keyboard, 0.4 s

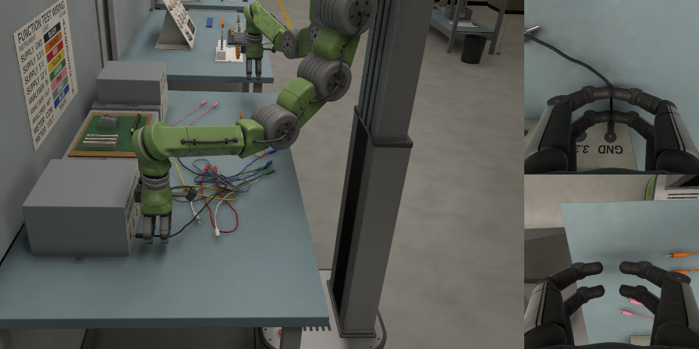R -3 687 1992, 0 100 0, 6 0 -100, 20, tips 18 -18 131, 18 18 130, -18 18 130, -18 -18 130. L -209 753 1010, -1 100 0, 6 0 -100, 0, tips 18 7 131, 18 -7 132, -18 -8 131, -18 8 130. Base. Camera 781, 2 49 87, 100 -5 0

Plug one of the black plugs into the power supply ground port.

L> a6 thumb 0 -4 -5 index 0 7 -8 middle 0 6 -7 ring 0 -7 -7
